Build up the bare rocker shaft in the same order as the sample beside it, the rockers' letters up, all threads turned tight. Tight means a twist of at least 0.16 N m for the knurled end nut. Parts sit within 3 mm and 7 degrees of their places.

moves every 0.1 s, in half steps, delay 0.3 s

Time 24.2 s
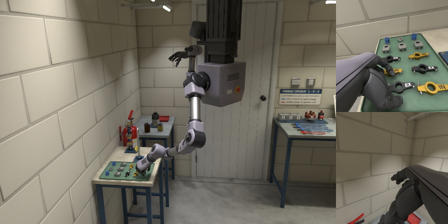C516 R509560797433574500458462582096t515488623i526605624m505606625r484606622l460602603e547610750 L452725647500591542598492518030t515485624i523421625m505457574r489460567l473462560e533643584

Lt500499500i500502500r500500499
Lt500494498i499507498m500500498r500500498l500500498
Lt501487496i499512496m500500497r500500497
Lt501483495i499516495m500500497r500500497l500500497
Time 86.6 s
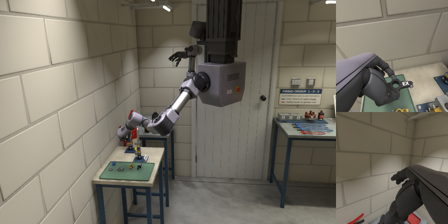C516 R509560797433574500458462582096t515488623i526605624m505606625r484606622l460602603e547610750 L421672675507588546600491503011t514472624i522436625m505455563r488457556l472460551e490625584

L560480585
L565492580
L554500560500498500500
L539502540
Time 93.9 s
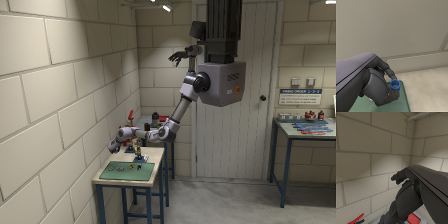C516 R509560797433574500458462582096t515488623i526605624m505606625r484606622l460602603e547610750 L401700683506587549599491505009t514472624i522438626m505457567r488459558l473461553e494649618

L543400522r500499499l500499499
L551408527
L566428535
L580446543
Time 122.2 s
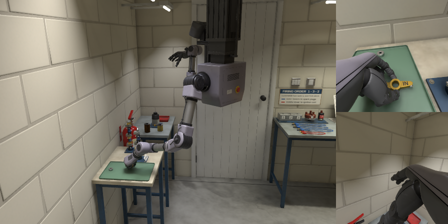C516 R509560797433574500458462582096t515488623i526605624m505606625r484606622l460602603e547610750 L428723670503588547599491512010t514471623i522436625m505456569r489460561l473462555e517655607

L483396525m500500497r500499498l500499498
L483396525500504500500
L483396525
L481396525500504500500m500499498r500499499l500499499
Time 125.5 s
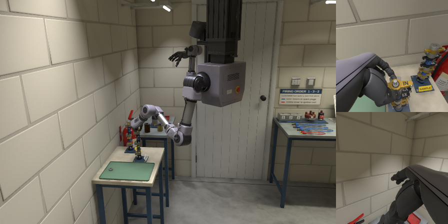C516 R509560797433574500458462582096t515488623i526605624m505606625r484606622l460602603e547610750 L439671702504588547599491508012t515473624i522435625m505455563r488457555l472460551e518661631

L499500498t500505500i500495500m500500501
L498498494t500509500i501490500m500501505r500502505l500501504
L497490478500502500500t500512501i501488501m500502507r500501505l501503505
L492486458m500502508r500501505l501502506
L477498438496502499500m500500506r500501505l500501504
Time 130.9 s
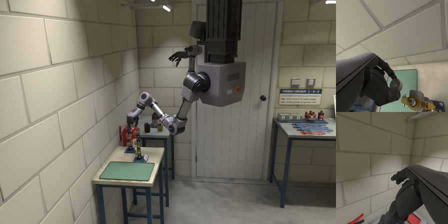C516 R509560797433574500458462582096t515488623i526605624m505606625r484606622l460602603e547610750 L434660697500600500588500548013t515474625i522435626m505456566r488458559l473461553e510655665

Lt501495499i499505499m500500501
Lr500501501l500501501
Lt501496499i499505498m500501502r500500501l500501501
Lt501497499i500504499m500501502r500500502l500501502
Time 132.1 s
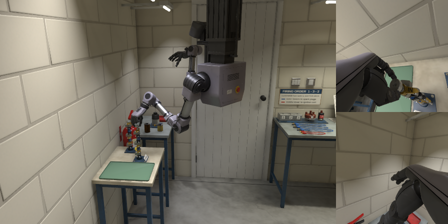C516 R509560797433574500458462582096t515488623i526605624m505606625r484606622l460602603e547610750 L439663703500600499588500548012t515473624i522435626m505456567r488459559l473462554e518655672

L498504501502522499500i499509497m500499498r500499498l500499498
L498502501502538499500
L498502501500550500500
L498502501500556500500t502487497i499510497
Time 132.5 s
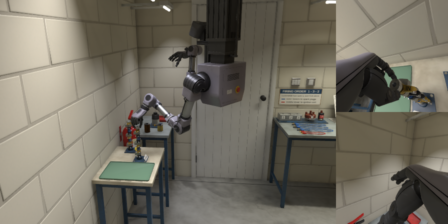C516 R509560797433574500458462582096t515488623i526605624m505606625r484606622l460602603e547610750 L439665703500600500590500544013t515474625i522435626m505456564r488458557l472461552e519655671

L496502501500558500500t502485496i499513496m500500499
L498500501500556500500t502483496i499514496
L498500501500556500500i499514496
L496502501500556500500t503484496
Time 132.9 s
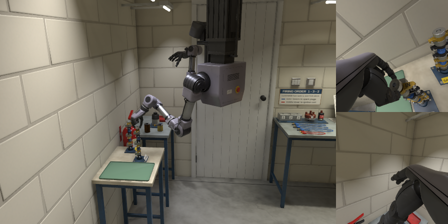C516 R509560797433574500458462582096t515488623i526605624m505606625r484606622l460602603e547610750 L439666703500600500600500504013t514474624i522436625m505455563r488457556l472460551e519658662

L496500501502556499500t503486496i499513496
L498500501502556499500t503487497i499511497
L498502501500552500500t502489497i499509497
L499502503500546500500t502489498i499508498
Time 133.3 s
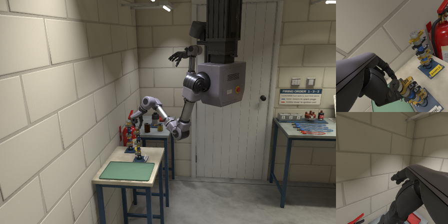C516 R509560797433574500458462582096t515488623i526605624m505606625r484606622l460602603e547610750 L438665704500600499595500468013t514474625i522436625m505455563r488457556l472460551e516660654

L498500501502532499500t501490498
L498500501502514499500t501488497i499509497
hold
Lt501489498
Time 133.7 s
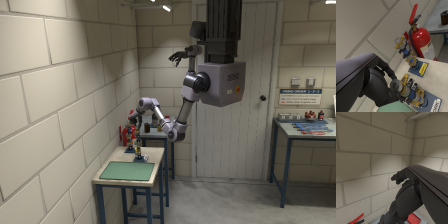C516 R509560797433574500458462582096t515488623i526605624m505606625r484606622l460602603e547610750 L438665704499600499578500437014t515475625i522436626m505455563r488457556l472460551e508659642

Lt502487497
L500502500t501493499i500505499
L501502497t500499500i500500501
L504502494t500501500i500499500
L508502491
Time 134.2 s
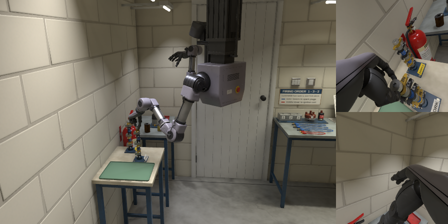C516 R509560797433574500458462582096t515488623i526605624m505606625r484606622l460602603e547610750 L438665704500600500576500434014t514475624i522436625m505455563r488457556l472460551e507658639

L510502486t500502500i500500499
L515502482t500502500
L516502480t500505500i500501499m500500501
L518502477t500507500i500499499m500501505r500502505l500501504
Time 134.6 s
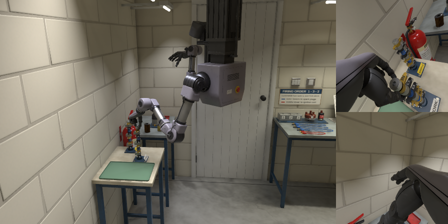C516 R509560797433574500458462582096t515488623i526605624m505606625r484606622l460602603e547610750 L439665703499600500576501435017t514476625i522431626m505455563r488457556l472460551e507658638

L520504483t500510500i500500498m500500506r500503506
L523504494t501509500i500501498m500500506r500503507l500501505
L525504504t501505500i500507499m500500506r500501505l500501504
L525502506i499511499m500501505r500500504l500501504
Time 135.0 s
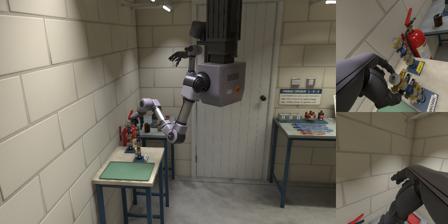C516 R509560797433574500458462582096t515488623i526605624m505606625r484606622l460602603e547610750 L442665700499600501575501434030t514481625i524415626m505456566r488459558l472461553e508659633

L521500499i499512500
L515500493i499511500m500500502
L507500489i499510500
L499500485
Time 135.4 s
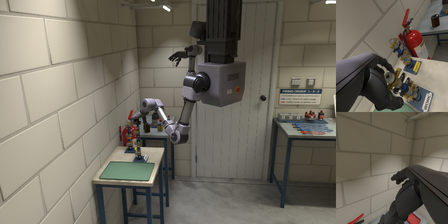C516 R509560797433574500458462582096t515488623i526605624m505606625r484606622l460602603e547610750 L446666701500600501575501434037t515488625i524414625m505457573r489460565l473462558e513660636

L492500482
L485500475i500502500
L476500472
L470500474498498501500i501493502
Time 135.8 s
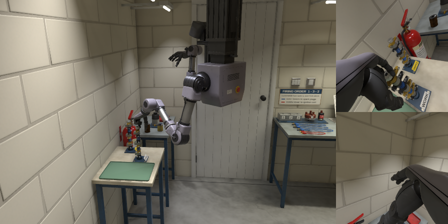C516 R509560797433574500458462582096t515488623i526605624m505606625r484606622l460602603e547610750 L448666699500600501575501434033t515488625i523423625m505456574r489460566l473462559e514660634

L472500484i501487502
L474502492i502483502
L479502501i502482502
L485502507i502481501
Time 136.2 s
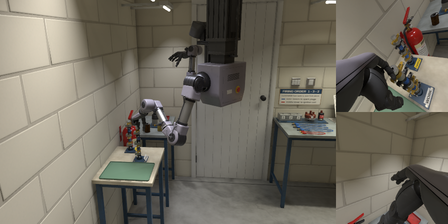C516 R509560797433574500458462582096t515488623i526605624m505606625r484606622l460602603e547610750 L444666694500600500575500434028t515488625i522433624m505456574r489460566l473462559e509658624

L494502515i502483500
L500502519i501489499
L507500521
L513500521i500500499
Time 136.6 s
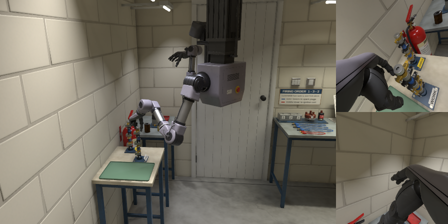C516 R509560797433574500458462582096t515488623i526605624m505606625r484606622l460602603e547610750 L441666694500600500575500434036t515488625i524417626m505456574r489460566l473462559e505655621

L517500520i500504500
L520502516i499507501
L522500514i499509501
L522500508i499511501
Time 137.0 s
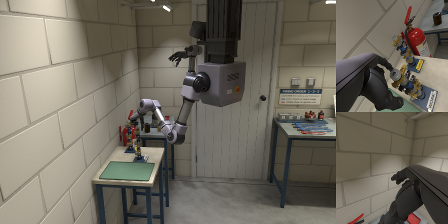C516 R509560797433574500458462582096t515488623i526605624m505606625r484606622l460602603e547610750 L442666698500600500575500434041t515488625i525408625m505456574r489460566l473462559e507658629

L517500501i499511501
L513502494i499510500
L507502489i499509500
L501500485i499508499
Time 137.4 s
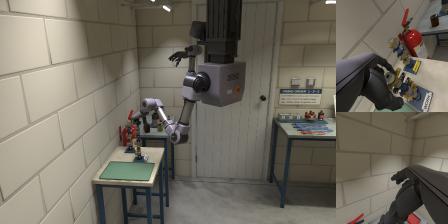C516 R509560797433574500458462582096t515488623i526605624m505606625r484606622l460602603e547610750 L446666701500600500575500434038t515488625i524413626m505456574r489460566l473462559e513660636

L493500479
L484500476i500503500
L475500475i500499500
L469500477i501493501
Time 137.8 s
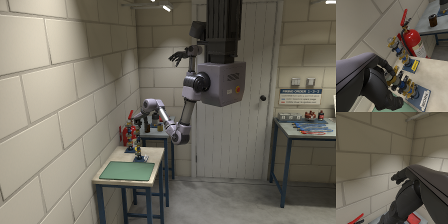C516 R509560797433574500458462582096t515488623i526605624m505606625r484606622l460602603e547610750 L448666699500600500575500434033t515488625i523422626m505456574r489460566l473462559e515660634

L470500485i501486502
L472500491i502482502
L478502499i502480501
L485502507i502480500
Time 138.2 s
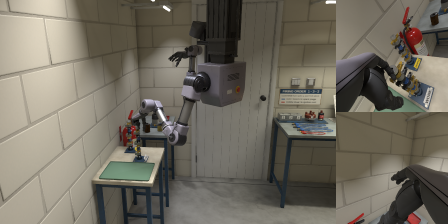C516 R509560797433574500458462582096t515488623i526605624m505606625r484606622l460602603e547610750 L445666694500600500575500434027t515488625i522434624m505456574r489460566l473462559e509658625

L492502515i502483500
L500500519i501489500
L508500518i501495500
L513500519i500501500
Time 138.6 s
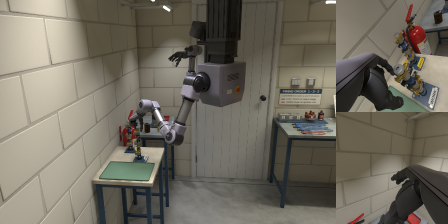C516 R509560797433574500458462582096t515488623i526605624m505606625r484606622l460602603e547610750 L441666694500600500575500434036t515488625i524416625m505456574r489460566l473462559e505656622

L517500520i500505500
L520502516i499508500
L521502512i499509500
L522502508i499511500
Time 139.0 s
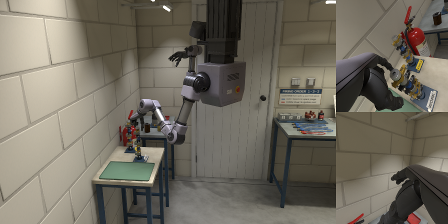C516 R509560797433574500458462582096t515488623i526605624m505606625r484606622l460602603e547610750 L442666698500600500575500434041t515488625i525408625m505456574r489460566l473462559e508658629

L518500503i499512500
L513500496i499511500
L504500488i499508500
L499500484
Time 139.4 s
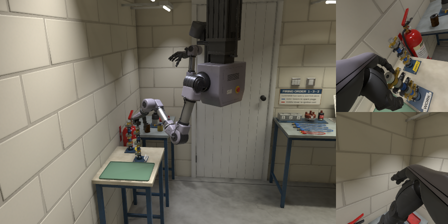C516 R509560797433574500458462582096t515488623i526605624m505606625r484606622l460602603e547610750 L447666701500600500575500434037t515488625i524414625m505456574r489460566l473462559e513660636

L494500481
L485500475
L476500472i500501501
L467500471i500496501
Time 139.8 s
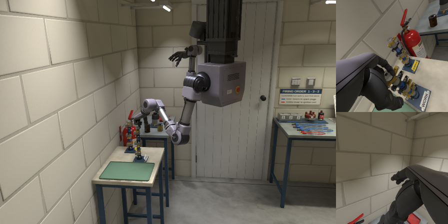C516 R509560797433574500458462582096t515488623i526605624m505606625r484606622l460602603e547610750 L448666699500600501575500433033t515488625i523421625m505456574r489460566l473462559e514660634

L468502481i501488502
L472502492i502484502
L479502501i502482501
L485502507i502482501
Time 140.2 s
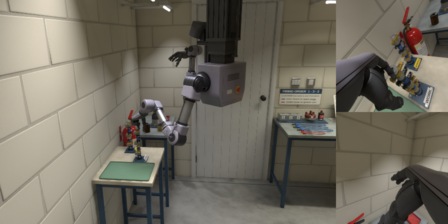C516 R509560797433574500458462582096t515488623i526605624m505606625r484606622l460602603e547610750 L444666693499600500575500434028t515488625i522432625m505456574r489460566l473462559e508657622

L494502515i502484500
L500502519
L507500521
L513500521i500500499
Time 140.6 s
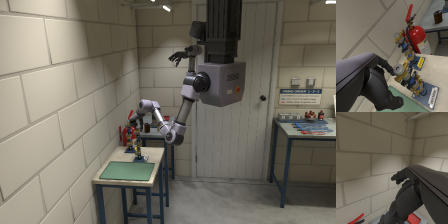C516 R509560797433574500458462582096t515488623i526605624m505606625r484606622l460602603e547610750 L441666694500600500575500434035t515488625i524417626m505456574r489460566l473462559e505656621

L512500517i500504500
L507502508i499507500
Li499509500
Li499511500
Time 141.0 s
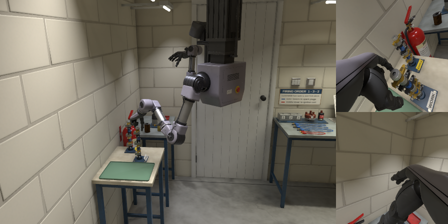C516 R509560797433574500458462582096t515488623i526605624m505606625r484606622l460602603e547610750 L442666698500600500575500434040t515488625i525408625m505456574r489460566l473462559e508658629

Li499512500
Li499513500
L503500497i499515500
Li499516500
Li498518500
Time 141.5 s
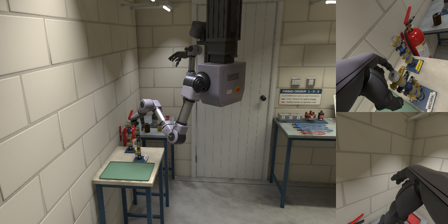C516 R509560797433574500458462582096t515488623i526605624m505606625r484606622l460602603e547610750 L442666699500600500575501434039t515488625i524411625m505456574r489460566l473462559e509659631

Li498519499
L511502501i498520499
L521502506i498521498
L528502508i498522498
L526502502i498523498
L517502494i498521497
L509500489
